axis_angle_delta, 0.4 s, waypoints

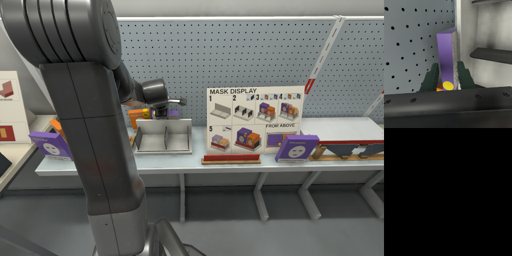R 496 -334 154, 47 -32 -82, -69 46 -57, 33. Base. Head -36 42. Camera -102 -50 653, 60 -43 -67, -59 -81 0

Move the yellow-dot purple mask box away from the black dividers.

position: 1.1 -0.8 -1.2; rotation: 0.57 0.82 0.00 19.7
base: 0.0 0.0 0.0
